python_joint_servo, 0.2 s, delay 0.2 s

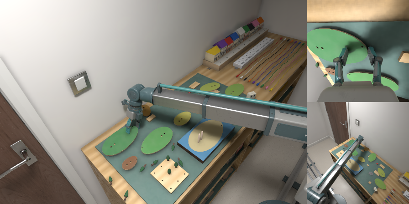R joints -21 85 212 209 15 -80 18, 872 373 861, 0 28 -96, 1 -96 -28, 55. Torso joints 659. Base. Camera 247 736 1696, 56 -47 -68, -69 -72 -7
arm.servo_j([-0.361, 1.492, 0.212, 0.209, 0.264, -1.394, 0.322])
arm.gripper.move(0.055)
torso.move(0.659)
base.move(0.000, 0.000, 0.000)

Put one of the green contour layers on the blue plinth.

arm.servo_j([-0.384, 1.492, 0.216, 0.213, 0.265, -1.389, 0.344])
